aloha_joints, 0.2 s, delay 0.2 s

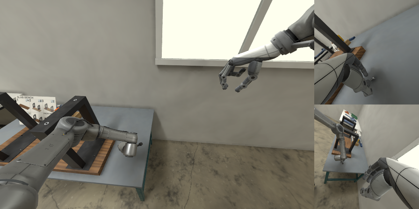R joints 122 102 -92 128 123 -61 1, 485 -298 1302, 0 0 -100, 65 76 0, 24, tips 15 30 134, 25 71 135, 7 71 135, -11 43 71. L joints 65 32 -107 78 -145 73 -46, 590 229 679, 6 8 -99, -71 -69 -10, 3, tips 17 -37 122, 19 -64 124, 7 -47 80, -11 -43 71. Torso joints 778. Base. Head -2 37. Camera 142 -5 1490, 79 -3 -61, -4 -100 0
[1.130, 0.552, -1.875, 1.360, -2.537, 1.268, -0.799, 0.03, 0.017, -0.037, 0.122, 0.019, -0.064, 0.124, 0.007, -0.047, 0.080, -0.011, -0.043, 0.071, 2.132, 1.782, -1.604, 2.236, 2.144, -1.069, 0.013, 0.23, 0.015, 0.030, 0.134, 0.025, 0.071, 0.135, 0.007, 0.071, 0.135, -0.011, 0.043, 0.071, 0.778, 0.000, 0.000, 0.000, -0.036, 0.652]

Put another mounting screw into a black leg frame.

[1.127, 0.555, -1.875, 1.366, -2.555, 1.259, -0.784, 0.02, 0.017, -0.037, 0.122, 0.019, -0.064, 0.124, 0.007, -0.047, 0.080, -0.011, -0.044, 0.071, 2.132, 1.782, -1.604, 2.236, 2.144, -1.069, 0.013, 0.23, 0.016, 0.030, 0.134, 0.025, 0.071, 0.135, 0.007, 0.071, 0.135, -0.011, 0.043, 0.071, 0.778, 0.000, 0.000, 0.000, -0.036, 0.652]
